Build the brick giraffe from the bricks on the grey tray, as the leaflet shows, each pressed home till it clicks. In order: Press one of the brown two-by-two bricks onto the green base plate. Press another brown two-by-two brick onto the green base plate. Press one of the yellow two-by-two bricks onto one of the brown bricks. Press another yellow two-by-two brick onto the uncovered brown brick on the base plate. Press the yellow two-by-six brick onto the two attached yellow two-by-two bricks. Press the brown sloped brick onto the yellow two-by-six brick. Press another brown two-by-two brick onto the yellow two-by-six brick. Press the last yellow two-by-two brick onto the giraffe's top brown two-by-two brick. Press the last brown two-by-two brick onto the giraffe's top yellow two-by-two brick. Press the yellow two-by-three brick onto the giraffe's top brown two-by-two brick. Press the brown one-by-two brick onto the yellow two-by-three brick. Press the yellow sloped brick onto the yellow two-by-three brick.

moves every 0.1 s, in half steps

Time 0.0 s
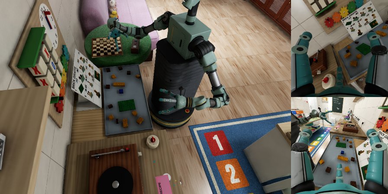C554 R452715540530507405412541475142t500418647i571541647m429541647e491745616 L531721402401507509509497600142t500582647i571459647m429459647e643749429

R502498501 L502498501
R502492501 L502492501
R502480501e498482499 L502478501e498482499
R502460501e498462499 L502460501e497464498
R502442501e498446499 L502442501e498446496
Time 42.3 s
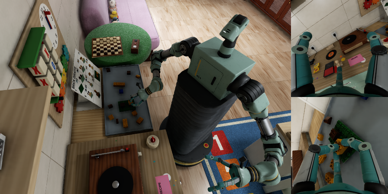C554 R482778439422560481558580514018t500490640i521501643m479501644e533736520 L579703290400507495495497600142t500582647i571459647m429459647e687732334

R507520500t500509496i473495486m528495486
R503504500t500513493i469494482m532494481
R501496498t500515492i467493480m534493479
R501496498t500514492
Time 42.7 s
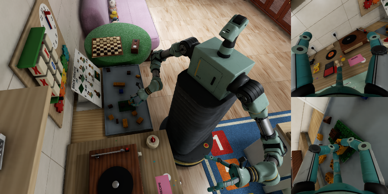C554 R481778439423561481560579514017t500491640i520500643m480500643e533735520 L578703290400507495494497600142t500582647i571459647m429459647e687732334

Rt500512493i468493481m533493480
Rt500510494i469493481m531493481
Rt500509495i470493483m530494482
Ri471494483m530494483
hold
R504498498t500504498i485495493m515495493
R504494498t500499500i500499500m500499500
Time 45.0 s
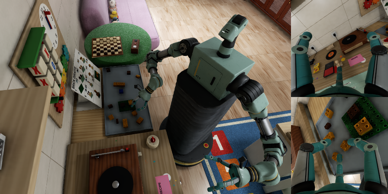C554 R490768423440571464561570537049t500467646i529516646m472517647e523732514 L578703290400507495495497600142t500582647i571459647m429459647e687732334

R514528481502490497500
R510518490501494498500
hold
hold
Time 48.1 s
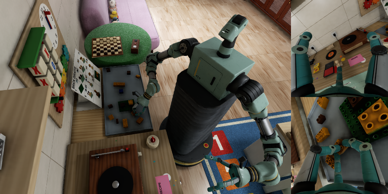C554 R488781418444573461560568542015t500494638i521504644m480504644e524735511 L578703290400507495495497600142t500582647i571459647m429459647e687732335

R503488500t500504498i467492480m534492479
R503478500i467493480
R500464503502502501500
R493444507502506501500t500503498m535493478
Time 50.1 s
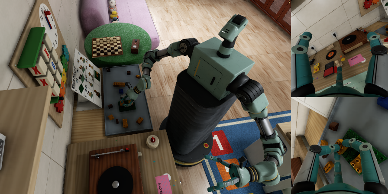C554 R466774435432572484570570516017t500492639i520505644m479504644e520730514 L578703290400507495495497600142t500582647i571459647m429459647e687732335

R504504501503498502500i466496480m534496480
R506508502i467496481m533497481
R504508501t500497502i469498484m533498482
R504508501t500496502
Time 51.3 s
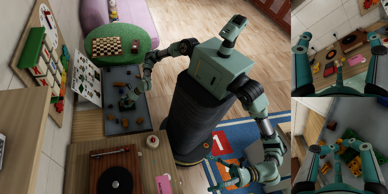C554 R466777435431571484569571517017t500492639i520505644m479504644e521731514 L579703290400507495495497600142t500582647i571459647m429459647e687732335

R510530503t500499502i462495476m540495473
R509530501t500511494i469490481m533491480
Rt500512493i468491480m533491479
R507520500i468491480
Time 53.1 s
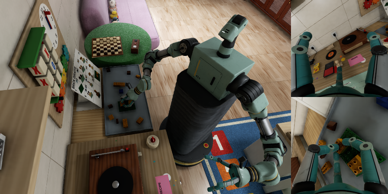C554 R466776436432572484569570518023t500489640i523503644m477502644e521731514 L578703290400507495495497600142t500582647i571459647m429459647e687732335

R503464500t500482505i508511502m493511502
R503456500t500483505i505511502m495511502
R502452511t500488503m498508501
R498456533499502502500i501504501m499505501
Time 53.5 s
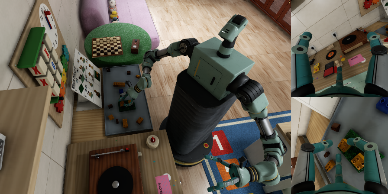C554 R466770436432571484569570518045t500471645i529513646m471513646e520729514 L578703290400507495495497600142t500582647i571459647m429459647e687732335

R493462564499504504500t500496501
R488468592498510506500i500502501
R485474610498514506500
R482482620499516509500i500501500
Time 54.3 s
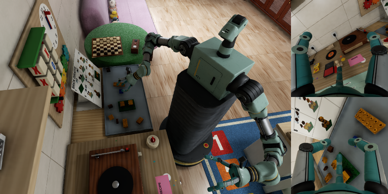C554 R461764465426566492566575508051t500466646i529517646m471516646e522704538 L578703290400507495495497600142t500582647i571459647m429459647e687732335

R486530615499516509500
R487538599500514507500
R491540577501510506500
R496538554500508503500
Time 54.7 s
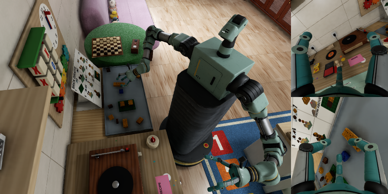C554 R458768483422563497563578502051t500466646i529517646m471516646e524695543 L578703290400507495495497600142t500582647i571459647m429459647e687732334

R499528532
R503516517
hold
hold
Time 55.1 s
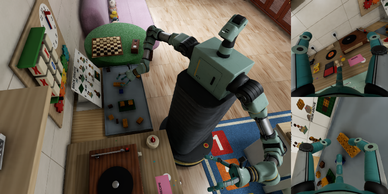C554 R457773489421562500562579500051t500466646i529517646m471516646e525695543 L578703290400507495495497600142t500582647i571459647m429459647e687732334

hold
hold
R497510500
R493520500500500503500
R487532501
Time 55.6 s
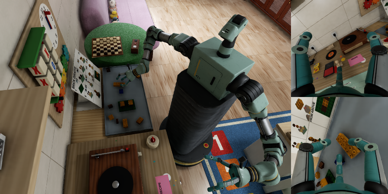C554 R456774489421562500562579500051t500466646i529517646m471516646e525697543 L578703290400507495495497600142t500582647i571459647m429459647e687732334

R486538499
R487534501
R491528499
R497516500
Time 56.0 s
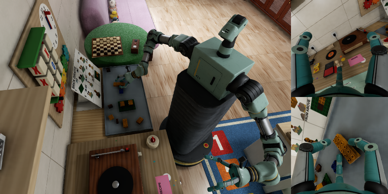C554 R454780489421561500561579500051t500466646i529517646m471516646e526703541 L578703290400507495495497600142t500582647i571459647m429459647e687732334

R500508500
hold
hold
hold
Rt500503500i497498500m504499500
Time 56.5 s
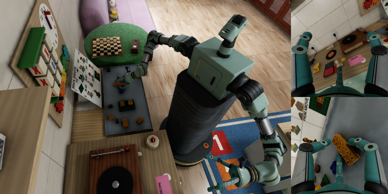C554 R453781489421561500561579500051t500466646i529517646m471516646e527704541 L578703290400507495495497600142t500582647i571459647m429459647e687732334

Rt500511500i490494500m510495500
Ri490494500m510494500
Ri493496500m507496500
Rt500506498i491495496m510495496
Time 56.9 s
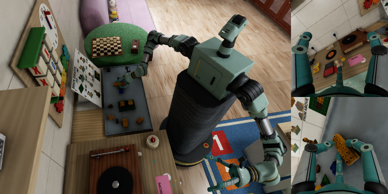C554 R453781489421561500561579500034t500476646i523512647m478512647e527704541 L578703290400507495495497600142t500582647i571459647m429459647e687732334

Rt500514493i478488488m522488488
Rt500523487i467482477m533482477
Rt500521487i465484475m534483475
Rt500512493i466488477m534488477
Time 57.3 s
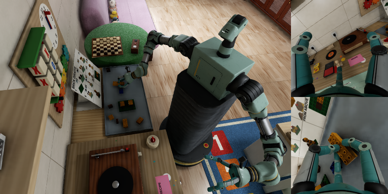C554 R453781489421561500561579500016t500493638i521503644m480503644e527704541 L578703290400507495495497600142t500582647i571459647m429459647e687732334

Rt500506497i466490478m534490477
Ri466491478
Rm535491477
hold
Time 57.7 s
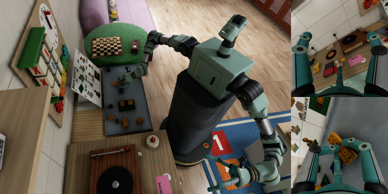C554 R453781489421561500561579500016t500493638i520503644m480503644e527704541 L578703290400507495495497600142t500582647i571459647m429459647e687732334

R504494501
R504488501
R504480501i465492478m535492477
R504472498
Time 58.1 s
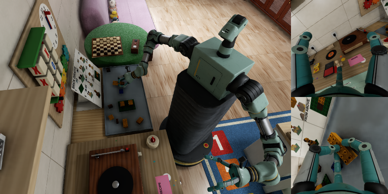C554 R453780489421561500561579500016t500493638i520503644m480503644e526703541 L578703290400507495495497600142t500582647i571459647m429459647e687732334

R506456495
R509442484500498500500t500505497
R521430461502494501500i465493478
R530426435500492503500m535493477
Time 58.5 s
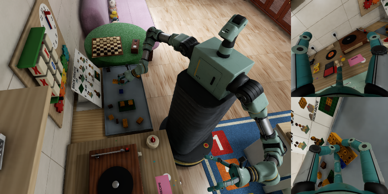C554 R454771485421561498561579501016t500493638i520503644m480503644e524697542 L578703290400507495495497600142t500582647i571459647m429459647e687732334

R539434412500488503500
R545448397500486503500t500505498m536493477
R549464387500486503500
R553476383499484504500t500504498i464493477
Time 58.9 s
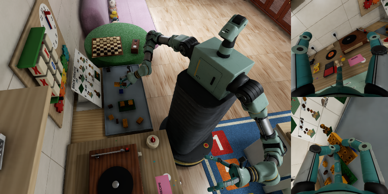C554 R460763472420560494560580505016t500493638i520503644m480503644e524703539 L578703290400507495494497600142t500582647i571459647m429459647e687732334

R552488380499484504500
R552496380499484504500t500503498i465493478
R550506383498486503500i465494478m535493477
R548514389498486503500t500502499
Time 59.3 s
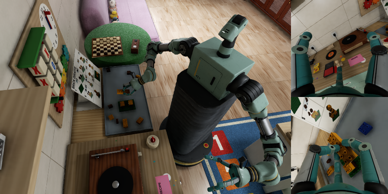C554 R467763453420559487558581510016t500493638i520503644m480503644e525720530 L578703290400507495495497600142t500582647i571459647m429459647e687732334

R542522404498488503500
R535526421500490503500
R525528444m536494477
R517524463
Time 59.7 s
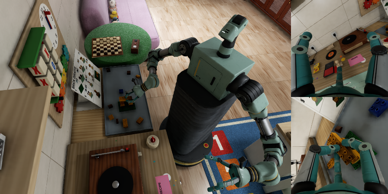C554 R473767439420557482556582513016t500493638i520503644m480503644e527732519 L578703290400507495495497600142t500582647i571459647m429459647e687732334

R512516479500498500500
Rt500501500
Ri464494478
hold
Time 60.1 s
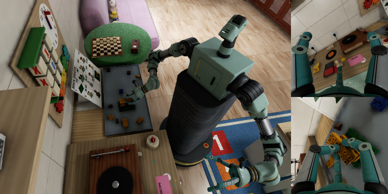C554 R473768437420557482556582513016t500493639i520503644m480503644e528734517 L578703290400507495495497600142t500582647i571459647m429459647e687732334

hold
R502506501502500487500i464495478
R500510500505498476500m535495478
R499508502504498474500t500500501
R500506500504498478500i465495478
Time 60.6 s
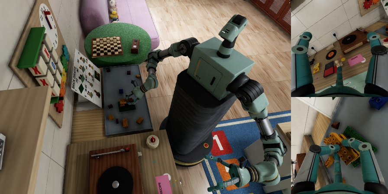C554 R473770437425563482562577514016t500493639i520503644m480503644e526733517 L578703290400507495495497600142t500582647i571459647m429459647e687732334

R503504500503500485500i465496479
R503504500t500499500i466497480m534496479
R504506498t500498501i467497481m534497480
R503506500t500497502i468497482m533497481
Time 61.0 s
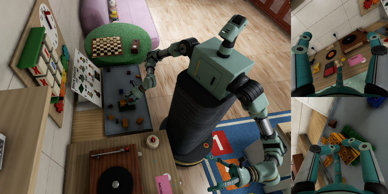C554 R473771437430569483568572515016t500493639i520503644m480503644e524732517 L578703290400507495495497600142t500582647i571459647m429459647e687732334

R504508498t500498501i465495478m535496478
R506510499t500499501i463495477m537495476
R507516500
R510524500i464496478m536495477
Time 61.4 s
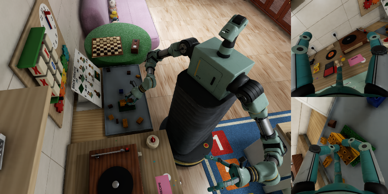C554 R473772437430569483568572515016t500492639i520503644m480503644e525732516 L579703290400507495495497600142t500582647i571459647m429459647e687732335

R512532501m536496478
R513540502t500500501i463495476m537496476
R513544502t500509495i468491479m533491479
R513542502i467491479
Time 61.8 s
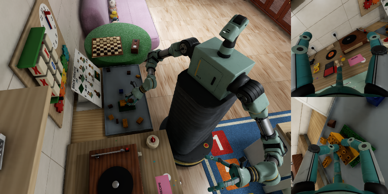C554 R473773437428567483566574514018t500490639i520500643m480501643e526733517 L579703290400507495495497600142t500582647i571459647m429459647e687732334

hold
R510536500
R506518499
R503502500
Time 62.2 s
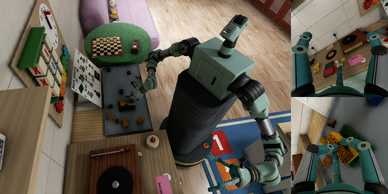C554 R474773437428567483565574514019t500489639i520498643m480499643e526733517 L579703290400507495495497600142t500582647i571459647m429459647e687732334

R501498498
hold
hold
Rm533492478
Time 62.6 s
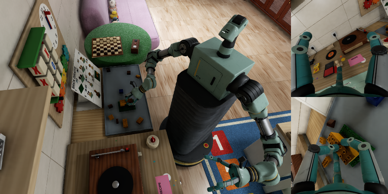C554 R473773437430569483567572515017t500491639i520500643m480500643e525732517 L578703290400507495495497600142t500582647i571459647m429459647e687732334

hold
hold
R506498499t500507496i474493485m526493485
R506494499t500502499i490498496m510497496
R506488499t500499500i501500500m499500500
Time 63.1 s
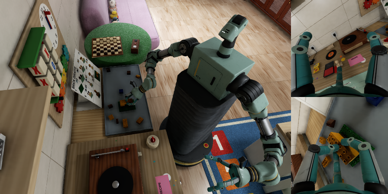C554 R474773437430570483568572515018t500491639i521500644m479500644e525732516 L578703290400507495495497600142t500582647i571459647m429459647e687732334

R504482501t500498500i501501500m499501500
R503474500t500496501i502501500m498501500
R503468500t500495501i503502500m497502500
R503460500t500484505i508511502m492511502
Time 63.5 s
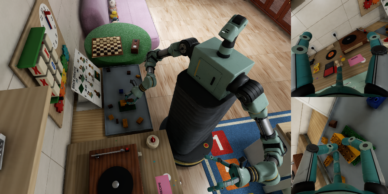C554 R474769437430570483568572515026t500486640i524502644m476502644e524731517 L578703290400507495495497600142t500582647i571459647m429459647e687732334

R503452500t500482506i507513502m493513502e485490497
R498436499t500484505i505512502m495512502e481486496
R491424499t500490503i502507501m498507501
R474422498i501504501m499504501
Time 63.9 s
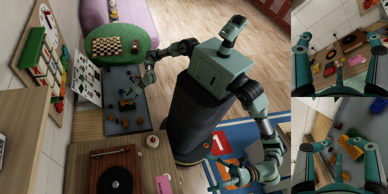C554 R472759437430570483568572515050t500467646i530515646m470515646e522730516 L578703290400507495495497600142t500582647i571459647m429459647e687732334

R458430500t500497501
R453450500
R456468500i500501500
R473484500
